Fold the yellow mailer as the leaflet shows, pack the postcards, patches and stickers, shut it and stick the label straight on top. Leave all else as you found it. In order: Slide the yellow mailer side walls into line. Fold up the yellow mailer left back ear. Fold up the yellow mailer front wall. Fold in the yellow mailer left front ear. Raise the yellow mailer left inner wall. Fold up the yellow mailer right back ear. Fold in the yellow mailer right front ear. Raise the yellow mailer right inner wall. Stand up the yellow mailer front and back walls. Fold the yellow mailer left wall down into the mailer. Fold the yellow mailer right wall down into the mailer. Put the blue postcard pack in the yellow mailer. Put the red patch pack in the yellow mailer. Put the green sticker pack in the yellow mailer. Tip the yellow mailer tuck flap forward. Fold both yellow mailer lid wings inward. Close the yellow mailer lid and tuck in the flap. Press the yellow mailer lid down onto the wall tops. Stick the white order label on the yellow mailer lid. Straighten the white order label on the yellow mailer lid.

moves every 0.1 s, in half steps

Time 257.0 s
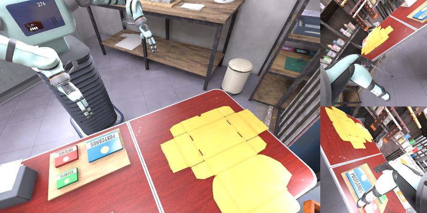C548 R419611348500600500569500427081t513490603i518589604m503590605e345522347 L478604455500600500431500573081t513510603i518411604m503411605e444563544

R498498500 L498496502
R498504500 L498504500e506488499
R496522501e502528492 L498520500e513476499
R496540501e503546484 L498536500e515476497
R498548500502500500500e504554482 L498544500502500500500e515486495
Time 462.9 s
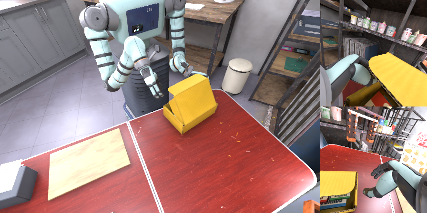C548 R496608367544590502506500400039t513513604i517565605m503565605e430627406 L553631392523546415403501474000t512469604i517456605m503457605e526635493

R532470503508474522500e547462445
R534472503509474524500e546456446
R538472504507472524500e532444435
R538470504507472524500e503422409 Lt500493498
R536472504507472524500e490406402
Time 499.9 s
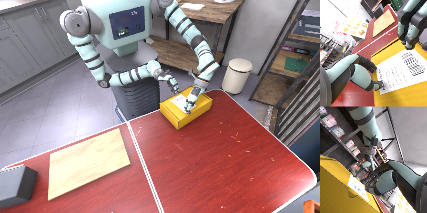C548 R512632390544561434532421447022t513522604i517557605m503557605e411635422 L530638369500600499558501582037t511485604i518436606m503434606e550603459

R413484459t500484500i500516500m500516500e416500470 L479474530t501500500i499500500m500499500
R410484460t500482500i500518500m500518500e417494468 L473486539i500501500m500503499
R412484461t500485500i500514500m501515500e416490474 L476498538i500502500m500504499
R415486459t500490500e417486478 L479506530
R415488457e415478478 L488512520t501500500
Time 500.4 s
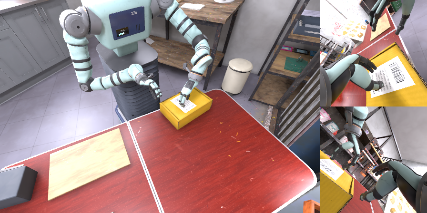C548 R488628378544562435532421447067t513500604i517579606m504580606e388634415 L524636378500600499557501582036t512485604i518437606m503436605e553606466

R415486457e416474480 L494516511
R420486462e422470483 L495516505
R431490469e434470486 L497514503
R459492481 L499508504
hold
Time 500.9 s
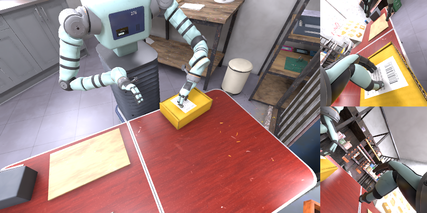C548 R470626368544561435531421447070t513498604i517580606m504581606e369626410 L523639379500600499558501582035t513485604i517437605m503437605e552607467

hold
hold
hold
R500498502
hold
R499498504 Lm501499501
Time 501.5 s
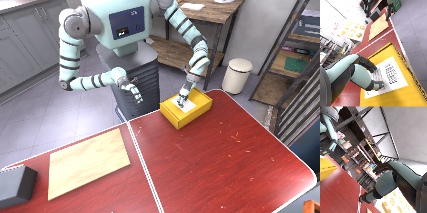C548 R470626368544561434531421447070t513498604i517580606m504581606e369626410 L523639379499600499558501582035t513485604i517437605m503437605e552607467

Li501499500
hold
hold
R500498500 L513474515t500506501i501493500m500492501
L528446531t500514501i501486500m500485501e529478516
L547446547t500517500i500483500m500483500e535478536
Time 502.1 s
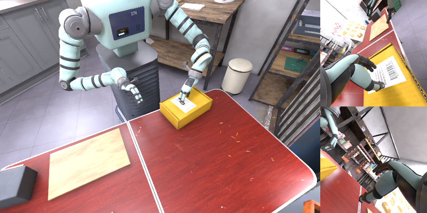C548 R470626368544561434531421447070t513498604i517580606m504581606e369627410 L526634382500600499557501582047t513490605i519431606m504430606e555605470

L565464561i499489499m500489499e539480555
L572474566i499495500e540478564
L574476567e535478565
L574476567e531476566
L572476566e525474565
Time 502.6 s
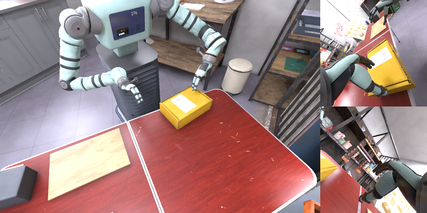C548 R470626369544561434531421447070t513498604i517580606m504581606e369627410 L542627398500600499558501582070t513502605i518419606m504419605e565600488

L565476561
L556480553
L534488532
L512494511
L500496502
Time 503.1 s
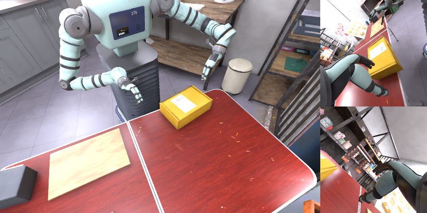C548 R470626369544561434531421447070t513498604i517580606m504581606e369626410 L556623410500600499558501582071t513502605i518419606m504419605e568595499

hold
hold
hold
L460512514494500491500t500494500i500504500m500506500
L421528524488500481500t500489500i500510500m500512500
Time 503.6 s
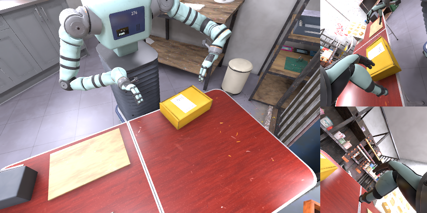C548 R470626369544561434531421447070t513498604i517580606m504581606e369626410 L550626412505600497558500582065t513500605i518421606m504422605e567596501

L406532529484500478500t500488500i500511500m500512500e470548535
L404532528484500480500t500489500i500510500m500512500e463556529
L406532527486500481500t500491500i500509500m500505500e457558521
L411538522487500483500t500497500i500504500m500505500
L430554503490500488500t500497500i500504500
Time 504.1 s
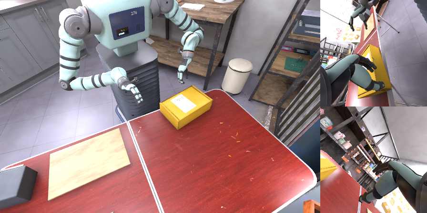C548 R470626369544561434531421447070t513498604i517580606m504581606e369626410 L526636417523596484557500582039t513487605i518435606m504435605e556611508

L450566483493500492500t500499500m500501500
L476558470t500493499i500507499m500502500
L495542466t500499500i500502500m500501500
L507520467i500499500
L515504470
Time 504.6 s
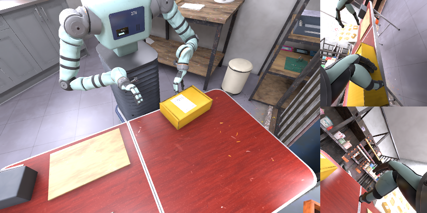C548 R470626369544561434531421447070t513498604i517580606m504581606e369626410 L523648409525595482557500582034t513484605i518438606m504438605e548619503

L516496473
L516496473m499499500
L516496471
L516496473e499500475
L514498474
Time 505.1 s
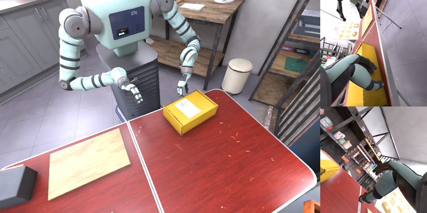C548 R470626369544561434531421447070t513498604i517580606m504581606e369626410 L527648402525595482557500582035t513485605i518437606m503437605e549618496

L511494478m500499501
L497480495502500502500
L483462513505502507500
L478440506511504515500
L481426484516506520500
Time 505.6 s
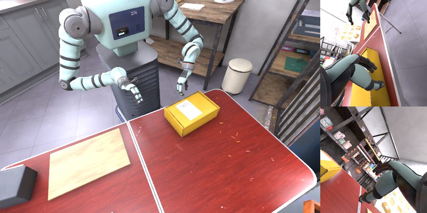C548 R470626369544561434531421447070t513498604i517580606m504581606e369626410 L526641400519597486559500581035t513485605i518437606m503436606e553615491

L488442450518508522500m500500499
L492466423516508520500
L493480417515508517500e486476405
L495486429511506515500
L496492460
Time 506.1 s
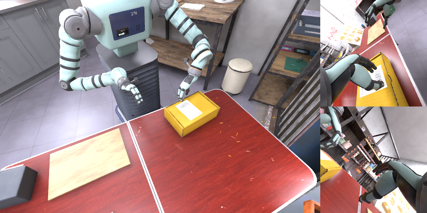C548 R470626368544561434531421447070t513498604i517580606m504581606e369627410 L524632381500600500564500577035t513485605i518437606m503436605e554606468

L498494489500500502500
L500496502
hold
hold
hold
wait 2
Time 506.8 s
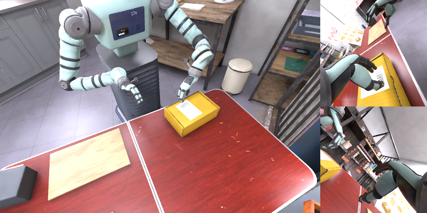C548 R470626369544561434531421447070t513498604i517580606m504581606e369627410 L524632380500600500564500577035t513485605i518437606m503436605e553605466

L502498502
hold
hold
hold
L499518487500508500500
L499536475500514500500
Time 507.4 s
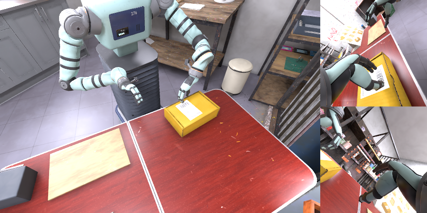C548 R470626369544561434531421447070t513498604i517580606m504581606e369627410 L524632380500600500565500576035t513485605i518437606m503436605e552606465

L500536482500510500500
L499528494
L498514502
Lm500500501
hold
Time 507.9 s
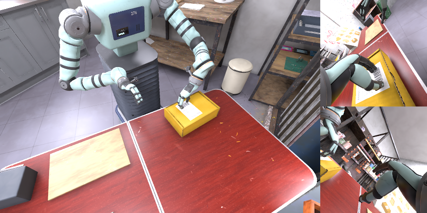C548 R470626369544561434531421447070t513498604i517580606m504581606e369627410 L524639377500600500569501572035t512485605i518437605m503437605e550607463

hold
L510466510t500506500i500493500m500493501
L522430521t501513500i500486500m500486501
L545434540t500516500i500483500m500483500
L565458559
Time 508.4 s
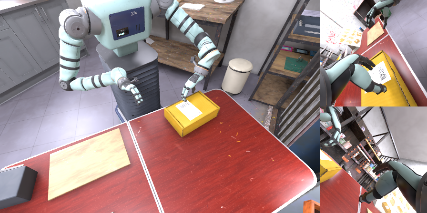C548 R470626368544561434531421447070t513498604i517580606m504581606e369627410 L529630381500600500569500572058t513495605i518425606m503425606e556603467

L576470567m500494499e538486561
L579474568i500499500
L578476568
L576476567
L571476562
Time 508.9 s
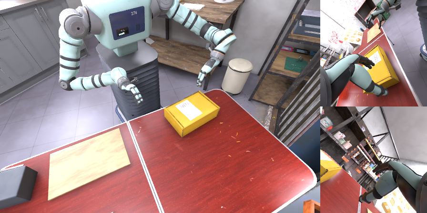C548 R470626369544561434531421447070t513498604i517580606m504581606e369626410 L549623399500600499569501572070t513502605i518419606m503419605e565598485

L562478556
L538486535
hold
hold
hold
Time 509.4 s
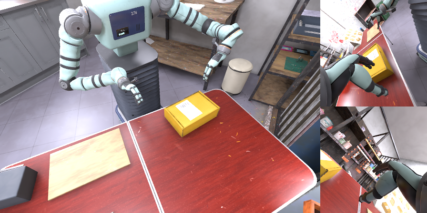C548 R470626369544561434531421447070t513498604i517580606m504581606e369626410 L558621407500600500569500572070t513502605i518419606m503419605e568594492

hold
hold
hold
hold
hold
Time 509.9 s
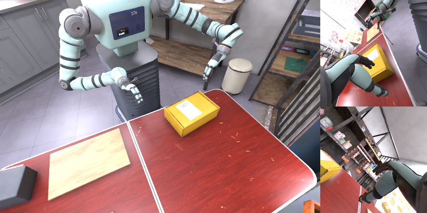C548 R470626369544561434531421447070t513498604i517580606m504581606e369626410 L558621407500600500569500572070t513502605i518419606m503419605e568594492

hold
hold
hold
hold
hold
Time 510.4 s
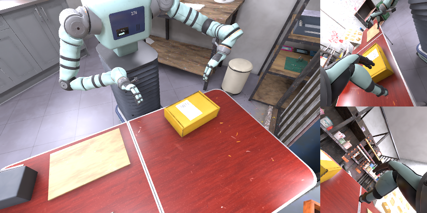C548 R470626369544561434531421447070t513498604i517580606m504581606e369626410 L558621407500600500569500572070t513502605i518419606m503419605e568594492

done
